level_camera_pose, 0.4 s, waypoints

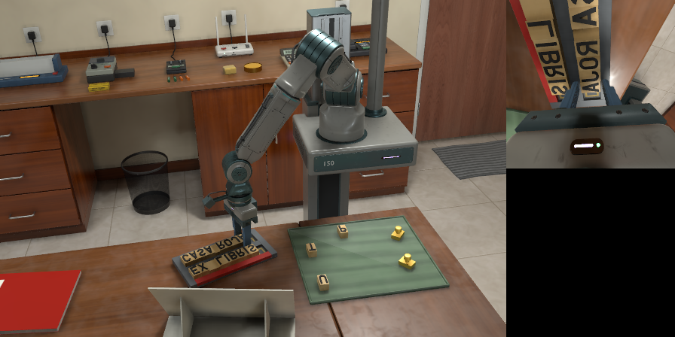R -77 897 1215, 0 100 0, -48 0 88, 44. Base. Camera 928, -3 49 87, 100 5 0
R481724554500600500452500588044 B500500500

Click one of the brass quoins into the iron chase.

R481721554500600500452500588044 B499500500
